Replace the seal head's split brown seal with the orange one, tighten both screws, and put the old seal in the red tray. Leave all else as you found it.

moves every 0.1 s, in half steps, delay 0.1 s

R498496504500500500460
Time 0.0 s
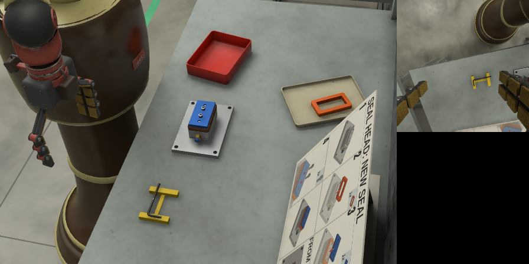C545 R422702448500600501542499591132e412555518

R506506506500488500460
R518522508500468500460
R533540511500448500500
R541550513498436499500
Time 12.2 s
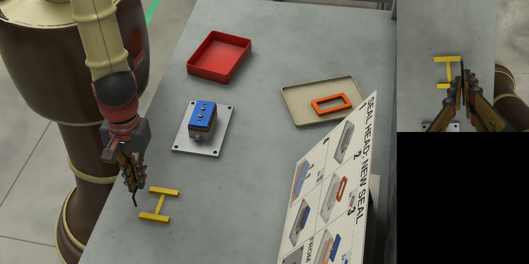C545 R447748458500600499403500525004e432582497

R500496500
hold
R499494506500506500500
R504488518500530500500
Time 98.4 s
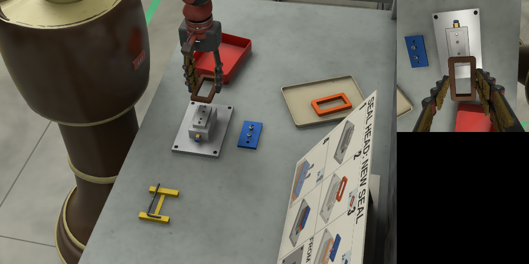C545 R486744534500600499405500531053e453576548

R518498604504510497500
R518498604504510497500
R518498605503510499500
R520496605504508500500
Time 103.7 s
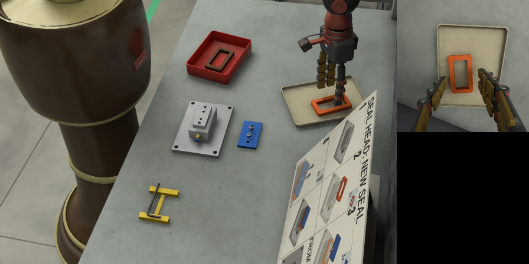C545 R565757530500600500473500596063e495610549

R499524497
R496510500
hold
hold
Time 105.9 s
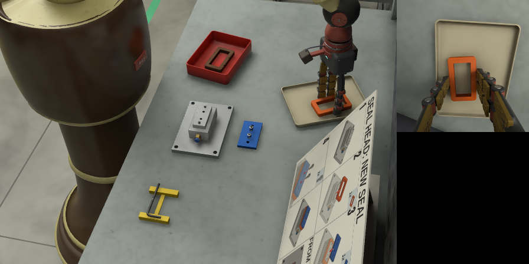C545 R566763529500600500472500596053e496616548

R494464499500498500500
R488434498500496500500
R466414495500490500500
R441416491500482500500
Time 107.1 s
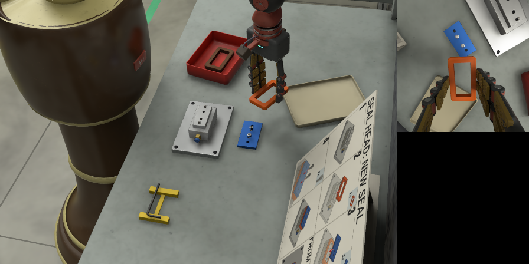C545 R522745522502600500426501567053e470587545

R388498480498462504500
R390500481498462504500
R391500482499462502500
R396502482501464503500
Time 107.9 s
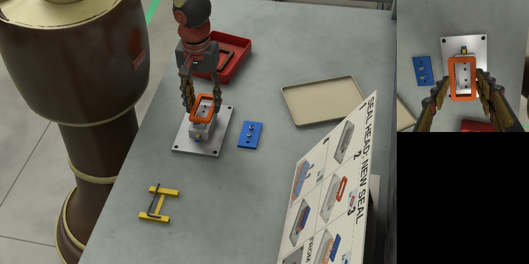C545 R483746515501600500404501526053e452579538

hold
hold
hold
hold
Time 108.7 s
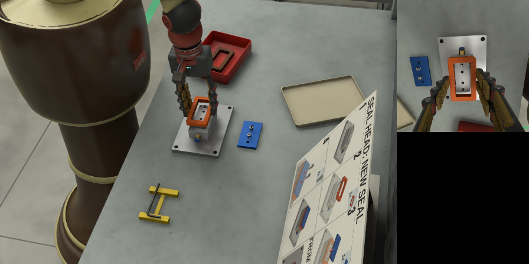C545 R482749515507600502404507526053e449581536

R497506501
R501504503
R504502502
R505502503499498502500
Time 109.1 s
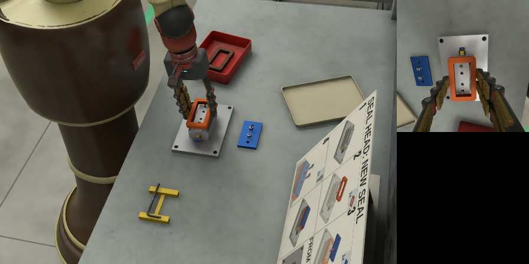C545 R481750515511599503404510526053e445584538

R503502504498500508500e531502494
R503504504497500514500
R501508503497500514500
R499512502499500511500
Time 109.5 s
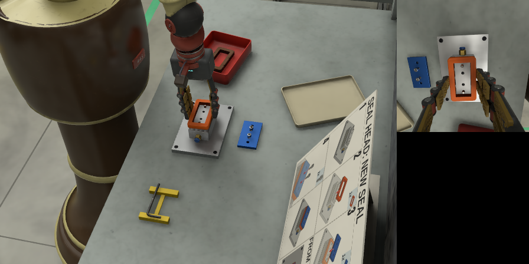C545 R482751515505600501403505525053e451583536

R498508499499500506500
R496504500
R497502501
hold
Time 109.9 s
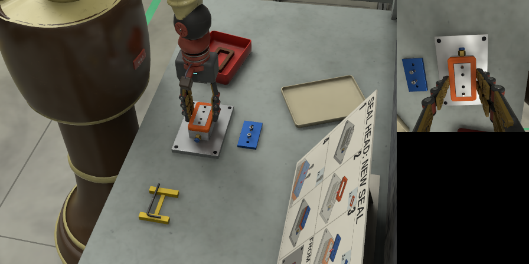C545 R482754515500600501403499525053e455585535

hold
R500498500500500500500
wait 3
R498498499500500500514
R498498499500500500511
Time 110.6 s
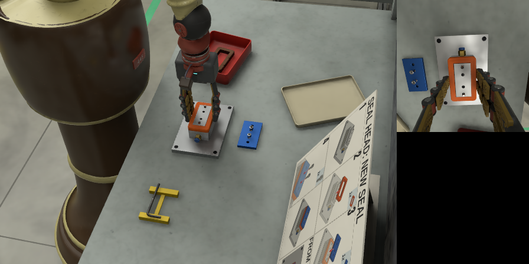C545 R482754515500600501403500525053e456585534

hold
hold
hold
hold
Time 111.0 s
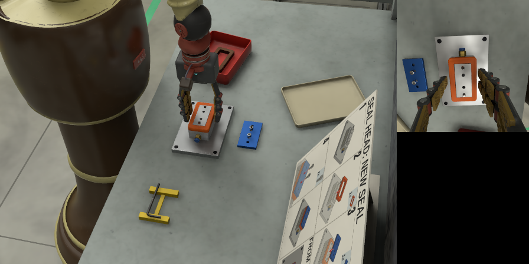C545 R483754515500600501403500525064e456585534

R499488502
R504468502498500499500
R521458495498500499496
R553472486
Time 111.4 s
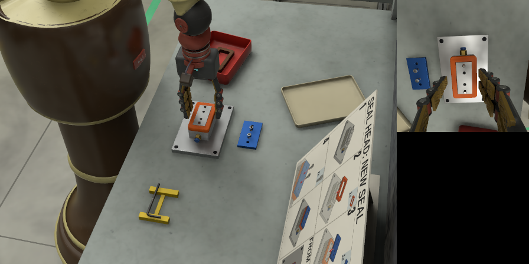C545 R484750515500600500403500525063e454583536

R580488478
R593500476
R589508476
R574524481
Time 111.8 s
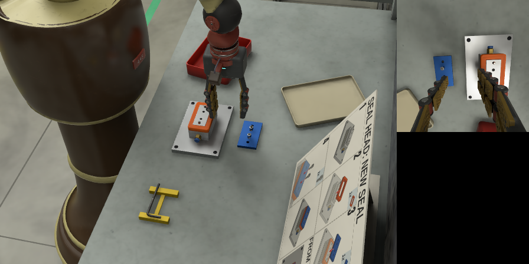C545 R501748510499600500403499525060e460584536

R552536488
R526538494
R505528498
R497512501
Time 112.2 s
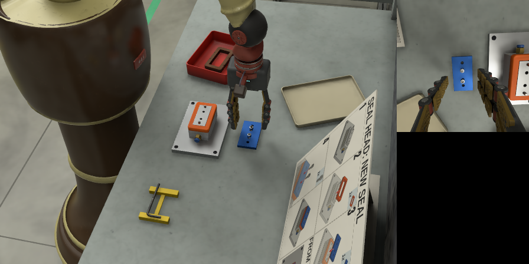C545 R512756508499600500403499525060e469593533

hold
hold
R498498499
R498500499
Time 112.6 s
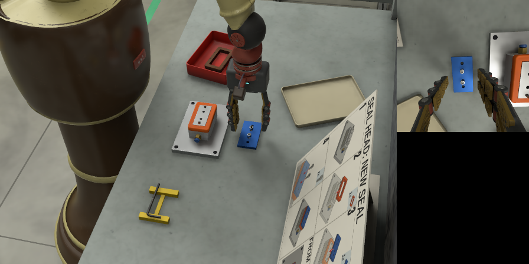C545 R511757508500600500403500525060e470594533

R498512499
R497528501
R499532502
R500524500
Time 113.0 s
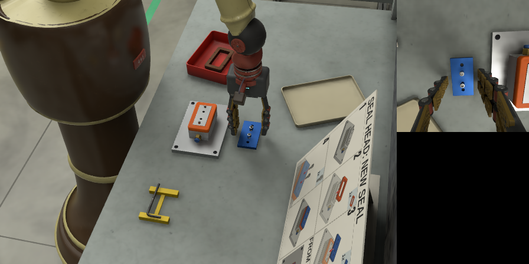C545 R511762508500600500403500525060e471597532

R497512501
R497502501
hold
R497498501500498500479
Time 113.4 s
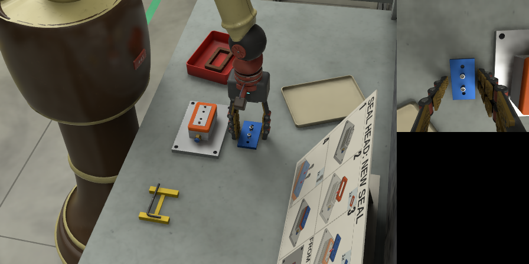C545 R512765508500600500403500525060e473600531

hold
hold
hold
hold
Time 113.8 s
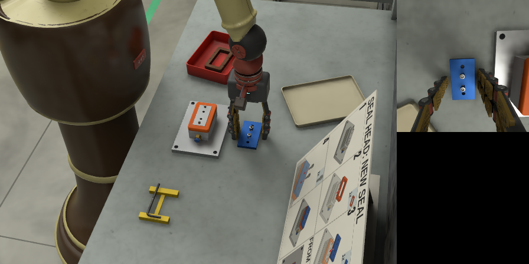C545 R512765508500600500403500524060e473600531

hold
hold
hold
hold
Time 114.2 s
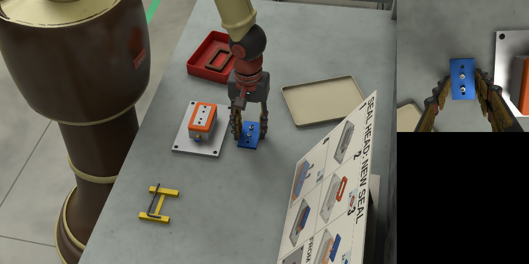C545 R512765508500600500403500524047e473600531

hold
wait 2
R496468500
R490438501
R479416505
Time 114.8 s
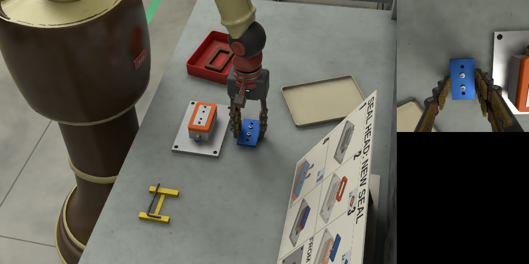C545 R511761508500600500403500524047e472599532

R462414511
R437434516
R415464522
R405488523
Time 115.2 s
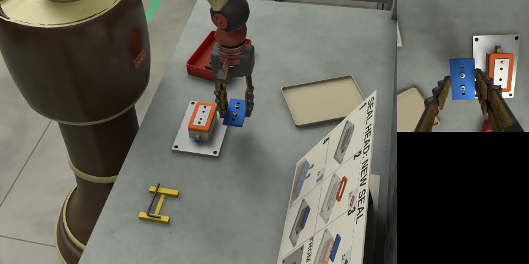C545 R501746511501600500403501524047e462584536

R409498521
R432504515
R458508509
R479506505
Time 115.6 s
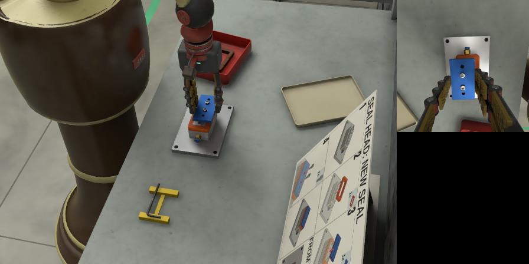C545 R484746514501600500403500524047e453579537

R488502505
hold
R495496502
hold
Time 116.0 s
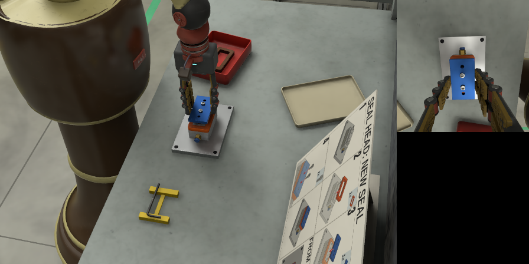C545 R483747515500600500403500524047e453579537

hold
hold
R499502502
R499506502
R497508501
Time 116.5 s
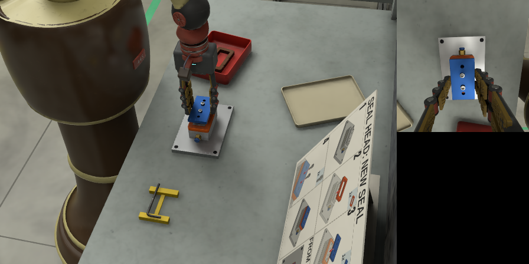C545 R482747515500600500403500524047e453580537

R497506501
R497506501
R498504499
R498504499
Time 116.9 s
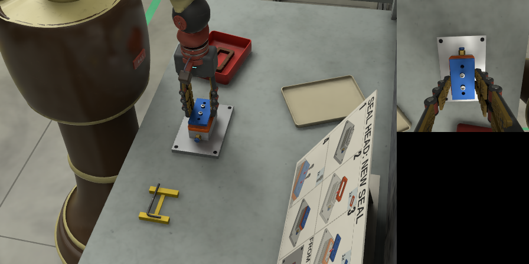C545 R482750515500600500403500524047e454581536

R497504501
R497502501
R498502499
hold
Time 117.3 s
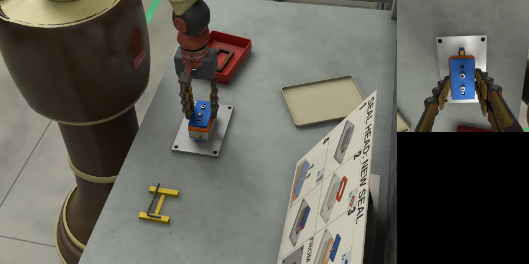C545 R482751515500600500403500524047e454583535

hold
R498496499
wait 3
R497498501500500500515
R497498501500500500511
hold
hold
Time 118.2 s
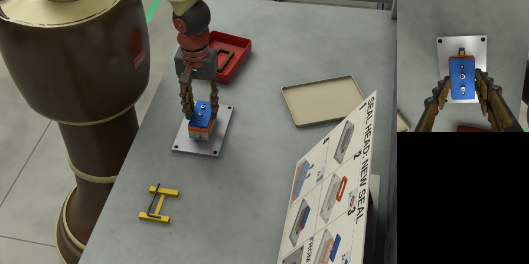C545 R482751515500600500403500524047e455583535

hold
hold
R498496499
R496478495
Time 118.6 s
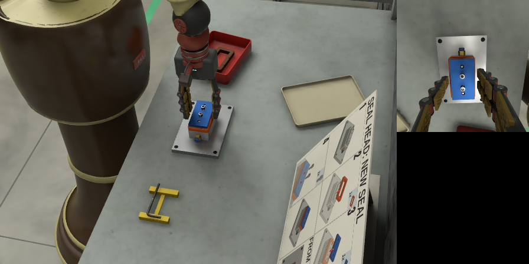C545 R482751515500600500403500524058e455583535

R492456486500500500460
R477460458500500500460
R461484430500500500460
R453498411
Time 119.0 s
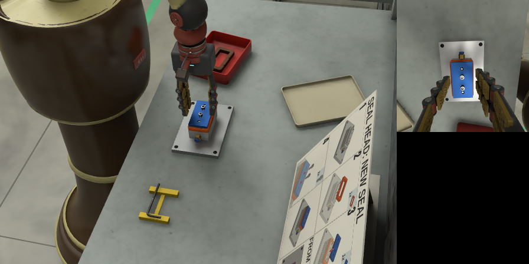C545 R480745511500600500403500524048e450578535

R452498405
R452498408
R452498410
R451498411
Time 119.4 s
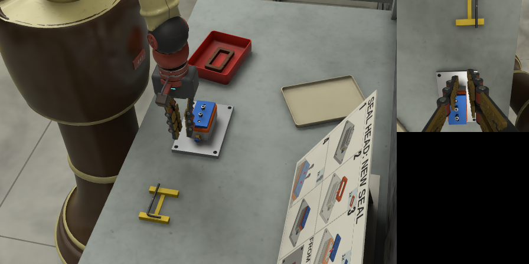C545 R471745491501600501403500524015e443580524

R453498411
R452500412
R453500411496502503500
R457518420
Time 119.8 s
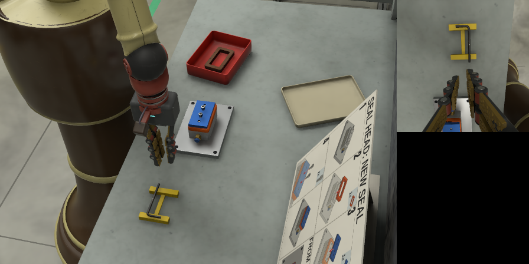C545 R462745474501600501403501524015e436583513

R464538432
R476546460
R491540484
R496524500
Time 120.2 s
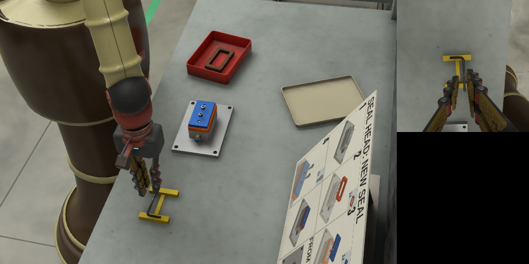C545 R454752456500600501403500525015e433591503

R498508504
R498498504498500499500
hold
hold
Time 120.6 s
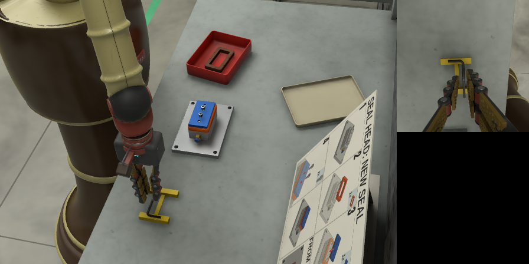C545 R453756456500600500403500525015e434593501

hold
hold
R500496504
R502496505
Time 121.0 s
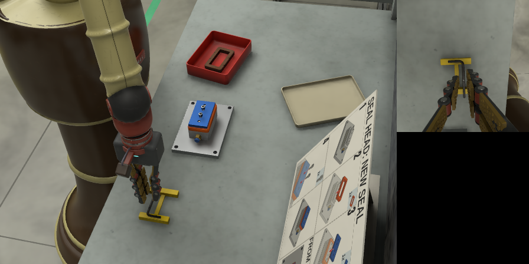C545 R453756456500600500403500525015e434594501

R502496505
hold
hold
R496518503
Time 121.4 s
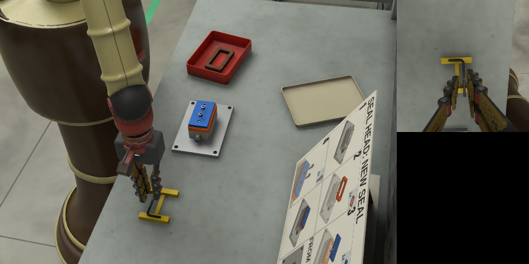C545 R453756456500600500403500525015e434593502

R496538503
R495540504
R499526502
R499510502
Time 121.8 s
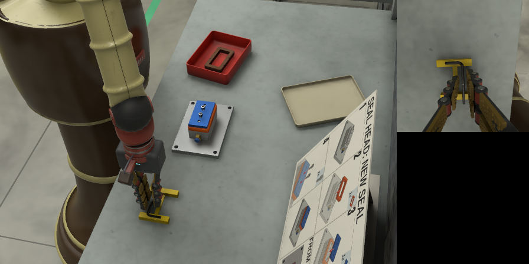C545 R453763456500600500403500525015e435599499

hold
R497498505
R498498504500500500485
hold
hold
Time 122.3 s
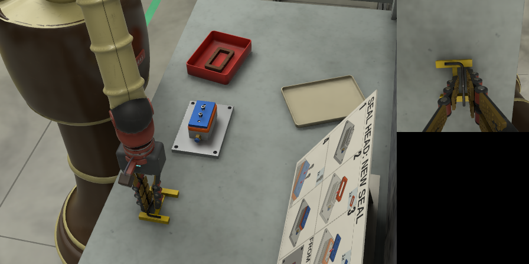C545 R453764456500600500403500525015e435600498

hold
hold
hold
hold
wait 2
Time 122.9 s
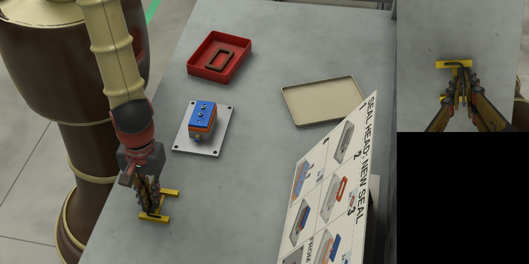C545 R453764456500600500403500525005e435600498

hold
hold
hold
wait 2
R494486506504500514500
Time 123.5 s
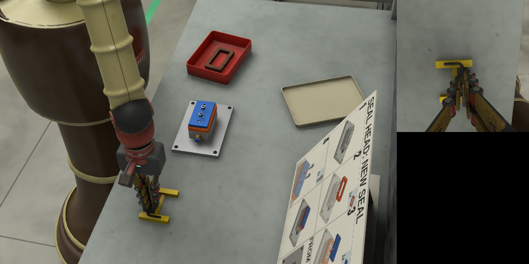C545 R453764456500600500403500525004e435600498

R486474508509500530500
R478476506510500544500
R470484509511500551500
R466488509511500554500
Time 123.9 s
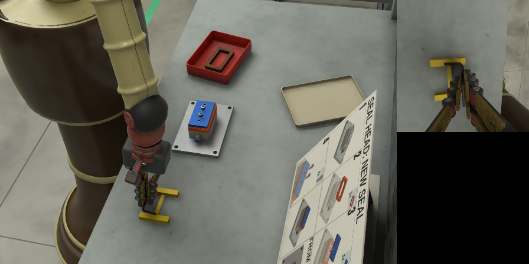C545 R450761458482598506405481524004e440600498

R465488510512500552500
R467492510511500547500
R475496509509500542500
R490506506506500526500
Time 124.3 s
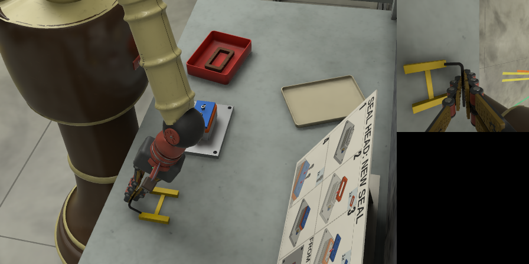C545 R443759459448584514419446521004e451611496

R506514501
R513506501499498502500
R515492497499498497500
R515486497497500489500
